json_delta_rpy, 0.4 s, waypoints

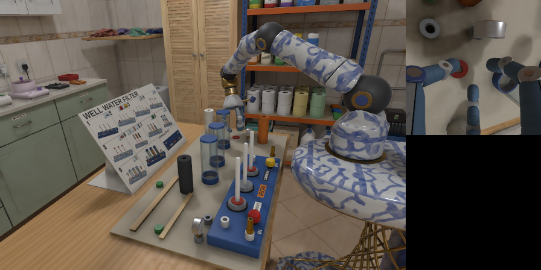R 481 -230 862, -26 35 -90, 44 87 21, 42, tips 0 -29 146, 25 14 146, -25 14 146. Base. Camera 215 794 1308, 35 -84 -41, -93 -37 -4

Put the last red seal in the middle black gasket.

{"arm": {"position": {"x": 0.3, "y": -0.6, "z": -29.7}, "rotation": {"roll": -0.5, "pitch": -0.7, "yaw": 0.0}, "thumb": {"thumb_x": 0.0, "thumb_y": 0.7, "thumb_z": 0.0}, "index": {"index_x": -0.2, "index_y": -0.2, "index_z": 0.1}, "middle": {"middle_x": -0.8, "middle_y": 0.6, "middle_z": 0.1}}, "base": {"forward": 0.1, "left": -0.2, "turn_left": 0.0}}
